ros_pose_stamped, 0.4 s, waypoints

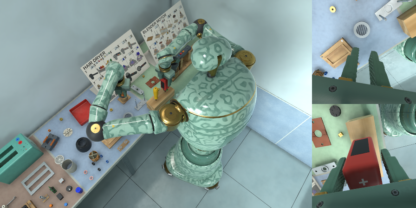R 350 38 982, 0 0 -100, -99 -14 0, 58. L 396 302 1041, -1 0 -100, -65 -76 0, 19. Base. Camera -239 529 2029, 41 -29 -86, -63 -78 -4
right_pose: {position: {x: 0.3499, y: 0.0381, z: 0.9815}, orientation: {x: 0.755, y: -0.656, z: 0.000, w: 0.002}}
right_gripper: {position: 0.0578}
left_pose: {position: {x: 0.3965, y: 0.3016, z: 1.0413}, orientation: {x: 0.938, y: -0.348, z: -0.002, w: 0.001}}
left_gripper: {position: 0.0191}
base: {forward: 0.0000, left: 0.0000, turn_left: 0.000}

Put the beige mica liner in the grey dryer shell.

right_pose: {position: {x: 0.3503, y: 0.0387, z: 1.0076}, orientation: {x: 0.757, y: -0.653, z: 0.000, w: 0.000}}
left_pose: {position: {x: 0.3776, y: 0.4110, z: 1.0158}, orientation: {x: 0.937, y: -0.350, z: -0.004, w: -0.004}}
